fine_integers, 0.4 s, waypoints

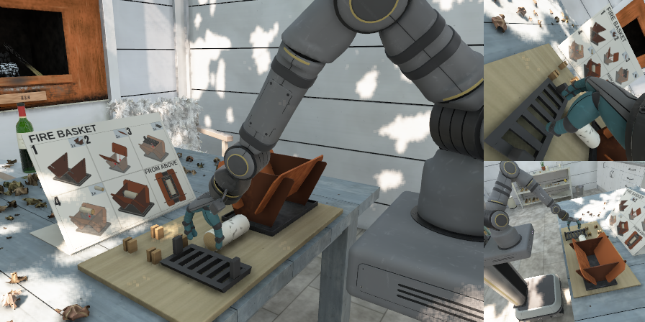R 484 141 84, 1 -8 -100, 100 0 1, 59, tips 13 3 104, 18 75 105, 4 76 105. Base. Camera 7 661 443, 57 -77 -27, -81 -59 0
48427,14078,8444,21766,21716,-828,5944,1257,342,10423,1801,7513,10508,392,7579,10492,0,0,0

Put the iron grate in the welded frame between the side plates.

48602,14019,3246,21798,21779,-950,5953,1226,350,10419,1798,7533,10507,370,7647,10488,21,9,2
